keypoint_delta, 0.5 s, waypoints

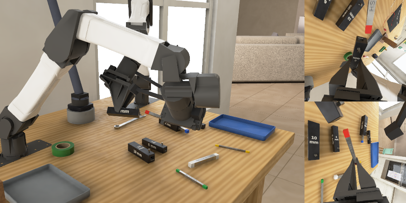R 59 278 741, 26 67 69, 33 -73 59, 7. L -89 262 778, -44 73 -52, -15 -63 -76, 21. Camera 380, 0 29 96, 100 -2 0

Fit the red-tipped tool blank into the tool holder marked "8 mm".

R483505505505493506499503498 L499500501502507507499494492
